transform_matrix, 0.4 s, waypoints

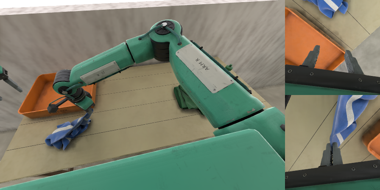R 451 196 170, -1 0 -100, 68 74 -1, 3. L 527 479 300, 0 0 -100, -48 87 0, 60. Base. Head -12 52. Camera 129 -12 658, 60 -13 -79, -21 -98 0
right matrix: -0.737 0.676 -0.010 0.451 0.676 0.737 0.000 0.196 0.007 -0.006 -1.000 0.170; gripper: 0.003
left matrix: -0.875 -0.484 0.000 0.527 -0.484 0.875 -0.004 0.479 0.002 -0.004 -1.000 0.300; gripper: 0.060
base: 0.000 0.000 0.000
head: -0.209 0.906

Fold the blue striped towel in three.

right matrix: -0.619 0.786 -0.008 0.467 0.786 0.619 0.003 0.171 0.007 -0.005 -1.000 0.248; gripper: 0.001
